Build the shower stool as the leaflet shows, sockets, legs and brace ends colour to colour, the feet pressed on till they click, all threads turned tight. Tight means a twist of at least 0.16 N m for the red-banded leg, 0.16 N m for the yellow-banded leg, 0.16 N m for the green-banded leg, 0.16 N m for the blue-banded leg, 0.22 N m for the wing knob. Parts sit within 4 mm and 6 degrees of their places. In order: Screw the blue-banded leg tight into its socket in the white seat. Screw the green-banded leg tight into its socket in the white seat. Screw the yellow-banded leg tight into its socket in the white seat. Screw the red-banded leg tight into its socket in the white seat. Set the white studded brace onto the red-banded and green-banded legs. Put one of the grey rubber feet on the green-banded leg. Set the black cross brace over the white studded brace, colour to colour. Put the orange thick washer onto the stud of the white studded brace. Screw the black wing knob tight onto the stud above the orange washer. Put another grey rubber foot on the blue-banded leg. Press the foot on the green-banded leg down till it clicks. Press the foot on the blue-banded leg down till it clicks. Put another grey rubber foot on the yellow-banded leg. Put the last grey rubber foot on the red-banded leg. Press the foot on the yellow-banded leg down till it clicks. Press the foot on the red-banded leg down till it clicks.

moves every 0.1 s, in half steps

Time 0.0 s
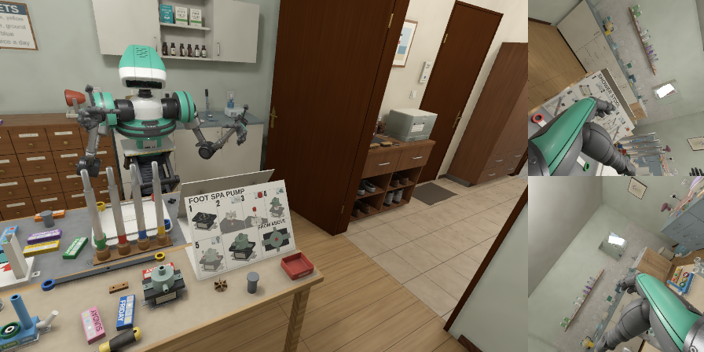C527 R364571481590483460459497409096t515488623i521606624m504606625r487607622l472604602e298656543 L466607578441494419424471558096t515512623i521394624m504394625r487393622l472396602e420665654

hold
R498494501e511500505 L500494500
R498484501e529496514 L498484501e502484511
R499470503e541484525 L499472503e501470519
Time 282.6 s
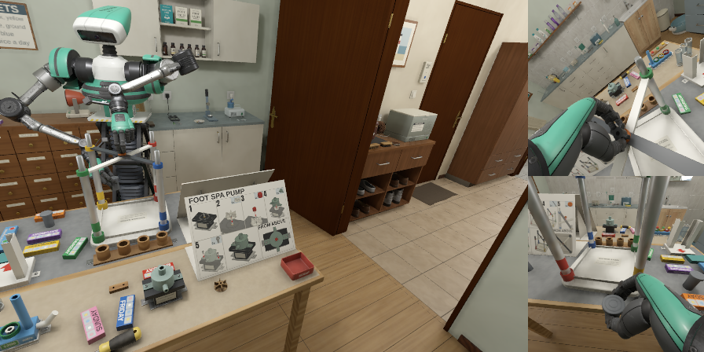C527 R325673543554582517529501404021t515526624i524562625m506563625r490543556l478542551e215597558 L368608495500600501460499592021t515472624i523436626m506437625r490459557l479459552e414530575

L498500501498602501500
L500500500499594503500
L500500500501586502500t502475491r500498499l500500499
L500500500501580502500
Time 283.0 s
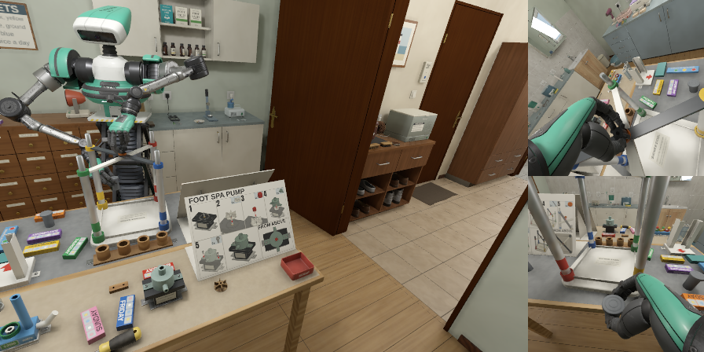C527 R325673542554582517529501404021t515526624i524562625m506563625r490543556l478542551e215597558 L368608496500600500527500596021t515472624i523436626m506437625r490458556l478458551e423535584

L500500500500576500500
L500500500498578501500
L500500500500582500500
L500500500501586502500
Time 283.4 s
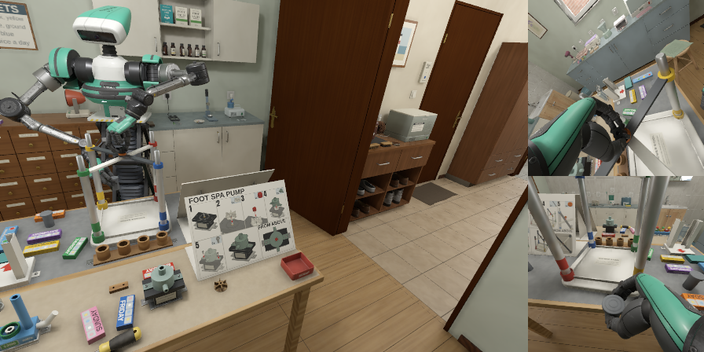C527 R325673543554582517529501404021t515526624i524562625m506563625r490543556l478542551e215597558 L368608496500600500573500568021t515472624i523435626m506436625r490457556l478459551e424543583

L498500501500596500500
L498500501500606500500
L499500503500610500500e439520428
L499500503500610500500
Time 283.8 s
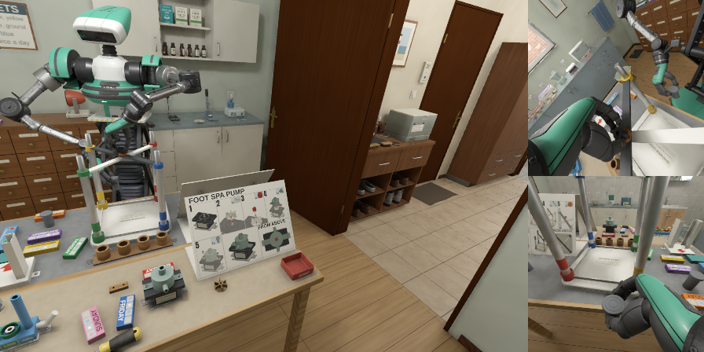C527 R325673543554582517529501404021t515526624i524562625m506563625r490543556l478542551e215597558 L367608496500600500600500503021t515472624i523435626m506436625r490457556l478459551e416550571

L499500503500610500500
L501500502502610499500
L501500502501610497500e393504430
L501500502501606497500
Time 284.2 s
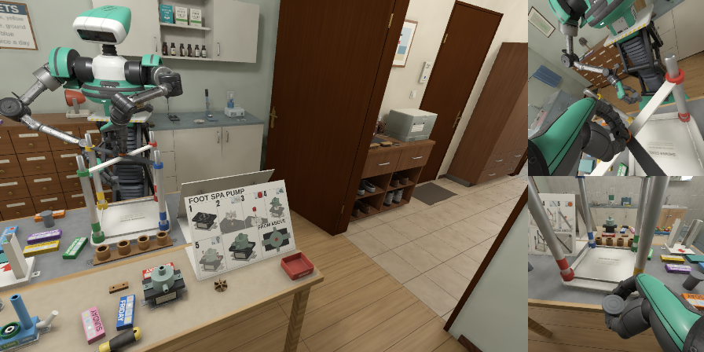C527 R325673543554582517529501404021t515526624i524562625m506563625r490543556l478542551e215597558 L368608496499600500580501440021t515472624i523435626m506436625r490457556l478459551e397552557

L501498502501572497500
hold
L503498501499506496500
hold
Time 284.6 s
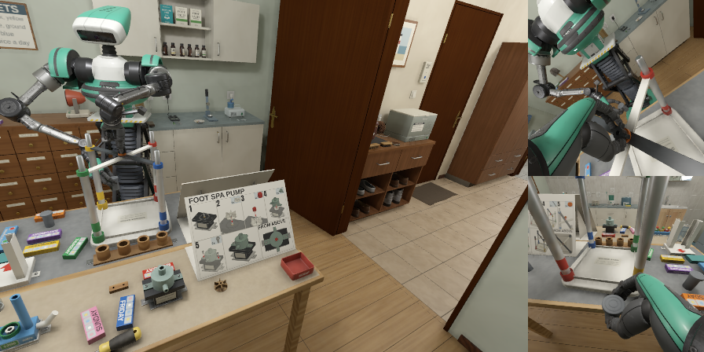C527 R325673542554582517529501404021t515526624i524562625m506563625r490543556l478542551e215597558 L367608497499600501550501413021t515472624i523435626m506436625r490457556l478459551e388552553

hold
hold
hold
hold
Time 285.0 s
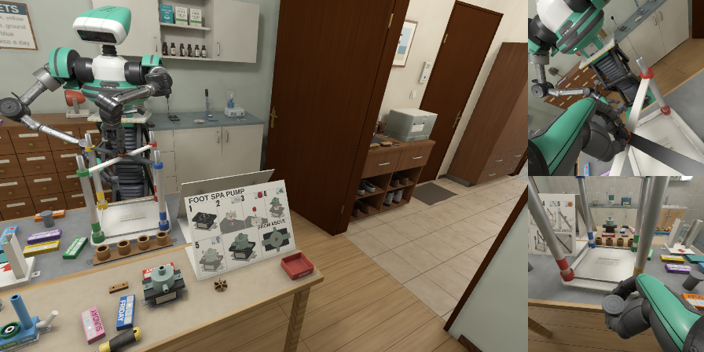C527 R325673542554582517529501404021t515526624i524562625m506563625r490543556l478542551e215597558 L368608497500600500549500413021t515472624i523435626m506436625r490457556l478459551e388552553

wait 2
Lt501487497i499508498m500506498
Lt500499500i500501500m500501500
Lt500501500i500499500m500499500
Lt500501500i500499500m500498500
Lt500501500i500498500m500498500
Lt500502500i500498500m500498500
Lt500507499i500492499m499492499r500501502l500501501
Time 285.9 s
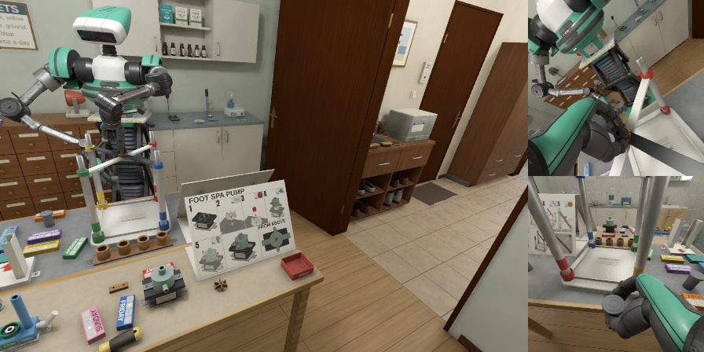C527 R325673542554582517529501404021t515526624i524562625m506563625r490543556l478542551e215597558 L368608496500600500549500413028t515475624i523432626m507433626r490457556l478459551e388552553

L500498500t500510500i500487499m500488500r500502506l501502505
Li500491499r500501504l500501504
Lr500503504l500501503
L500500500m500499500r500502504l500500502
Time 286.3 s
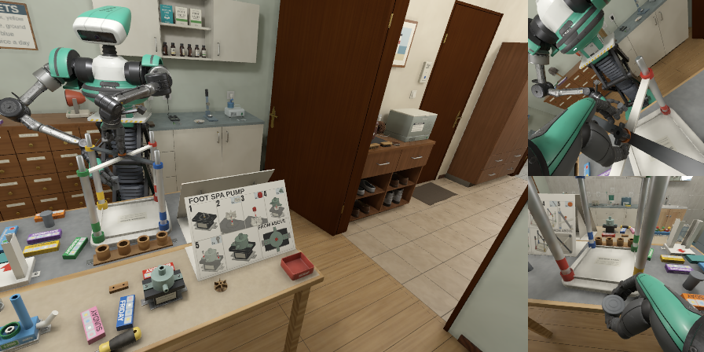C527 R325673543554582517529501404021t515526624i524562625m506563625r490543556l478542551e215597558 L368607496500600500549500413048t515484624i523421625m506422626r490459561l478460555e388552553

hold
L500500500500482500500i500501501l501500502
L499500498500444500500r500500502e548496521
L500500500498412501500i500501500r500499502l500500502
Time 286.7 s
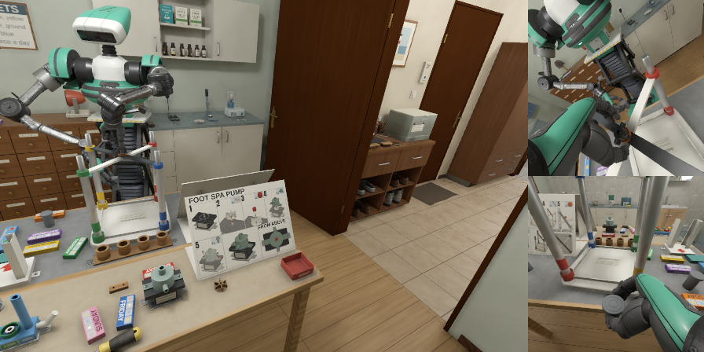C527 R325673542554582517529501404021t515526624i524562625m506563625r490543556l478542551e215597558 L367608496501600500563500422049t515485624i523422626m506421625r490461565l479461557e392552554

L502500499498398501500l500500502
L501500502499396503500e598492567
L500498500499396503500
L499496498498396501500
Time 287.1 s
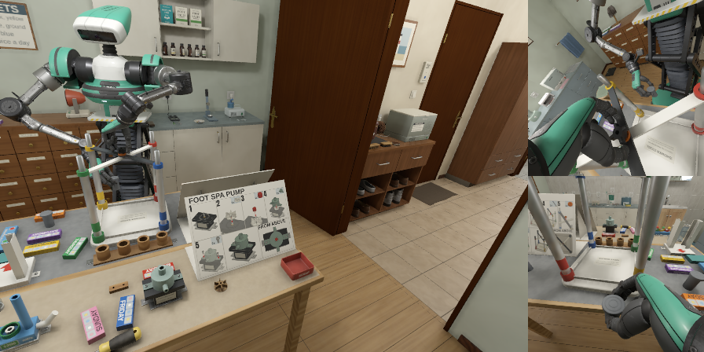C527 R325673542554582517529501404021t515526624i524562625m506563625r490543556l478542551e215597558 L368608496501600500599499483048t515485624i523422625m506421625r490460566l478461559e411550567

L499498498500396500500e569484574
L500498500498396501500
L500500500498396501500e543462563
L500498500498402501500e524444546
